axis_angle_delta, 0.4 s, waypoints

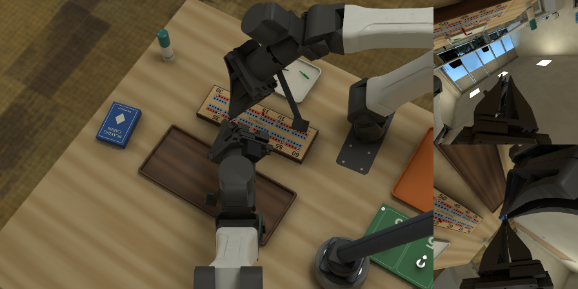R 284 -145 945, 59 48 -65, 15 73 67, 3. L 290 -122 927, 44 -89 -10, 76 31 58, 13. Camera -51 372 2055, 27 -36 -89, -89 -45 -9

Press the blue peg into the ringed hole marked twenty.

right position: 0.3 -1.7 -0.2; rotation: -0.84 0.10 0.53 2.0; gripper: 0.0
left position: 0.0 0.0 0.0
